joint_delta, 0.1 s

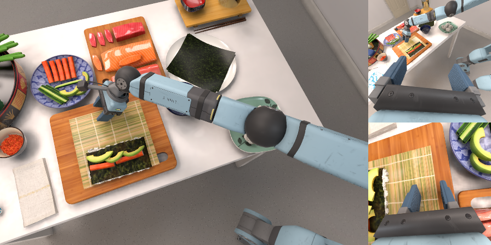R joints 63 9 -32 22 -112 57 -54, 893 -247 41, 42 50 -75, 71 -70 -7, 45. L joints 44 32 -11 110 -81 90 -48, 556 223 400, 9 -89 -44, -96 4 -28, 94. Torso joints 383. Camera 556 -65 802, 9 -33 -94, -90 -43 6

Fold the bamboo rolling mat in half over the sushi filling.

R498503498508500506509499 L500500500500501500501500
